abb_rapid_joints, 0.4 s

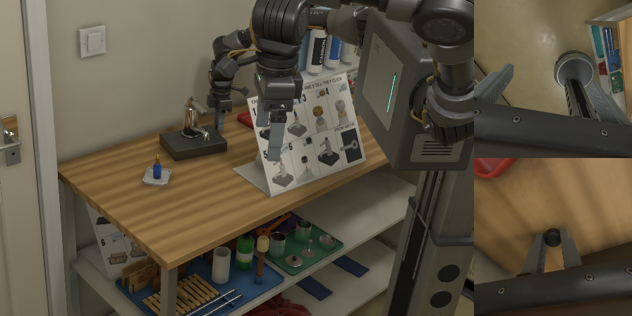R joints 73 63 -121 57 -46 16 -100, 424 -669 837, 0 0 -100, -23 97 0, 22. L joints -26 147 35 90 -84 49 123, 481 412 1371, 0 0 -100, 0 -100 0, 110. Torso joints 856. Base. Camera 693 1382 1890, -14 -86 -50, -99 12 8
T_ROB_R: MoveAbsJ [72.9,62.6,-121.1,57.3,-45.5,15.9,-99.9], vmax, fine, tool0;
T_ROB_R: g_MoveTo 22.2;
T_ROB_L: MoveAbsJ [-25.7,146.6,34.6,89.5,-83.9,48.9,122.7], vmax, fine, tool0;
T_ROB_L: g_MoveTo 110.0;
Set_torso [855.8];
Set_base [0.0,0.0,0.0];

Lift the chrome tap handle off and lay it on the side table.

T_ROB_R: MoveAbsJ [73.1,62.7,-121.1,57.5,-45.6,15.7,-99.9], vmax, fine, tool0;
T_ROB_R: g_MoveTo 46.8;
Set_base [0.1,0.0,0.0];
